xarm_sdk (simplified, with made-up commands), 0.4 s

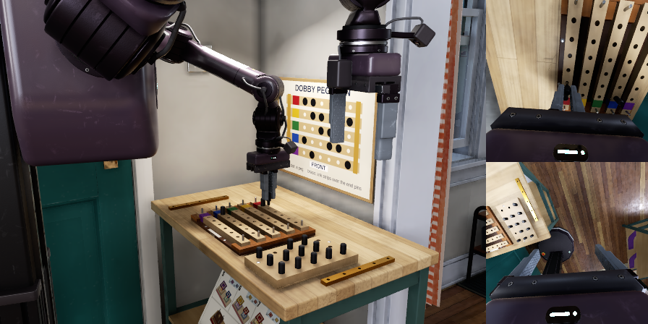R 399 -192 1131, 0 0 -100, 0 -100 0, 110. L 462 342 883, 0 -1 -100, -97 -25 0, 12. Base. Camera 69 -727 1252, 28 93 -24, 96 -29 -1
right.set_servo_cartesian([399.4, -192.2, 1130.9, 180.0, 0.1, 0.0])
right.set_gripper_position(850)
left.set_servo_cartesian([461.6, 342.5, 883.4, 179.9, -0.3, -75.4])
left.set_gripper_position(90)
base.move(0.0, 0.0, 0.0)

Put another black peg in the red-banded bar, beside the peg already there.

right.set_servo_cartesian([399.3, -192.5, 1130.9, 180.0, 0.0, 0.0])
left.set_servo_cartesian([461.6, 343.2, 880.5, 180.1, -0.2, -75.4])
left.set_gripper_position(50)
